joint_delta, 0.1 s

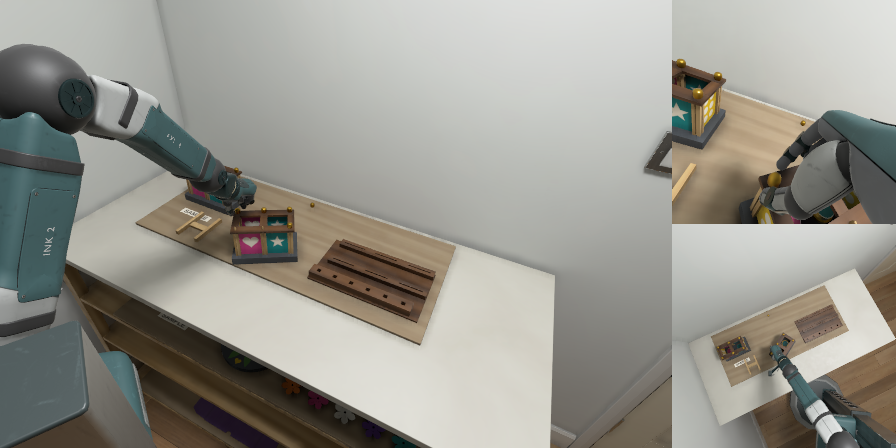R joints 49 27 113 -2 31, 469 -419 135, 33 10 -94, 29 -96 0, 14, tips 15 26 125, 15 68 125, 7 44 70. Torso joints 604. Base. Camera -340 -194 724, 65 -44 -62, -53 -85 4

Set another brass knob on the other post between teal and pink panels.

R500500500500500499t500500500i500499500m499500504 B500500500
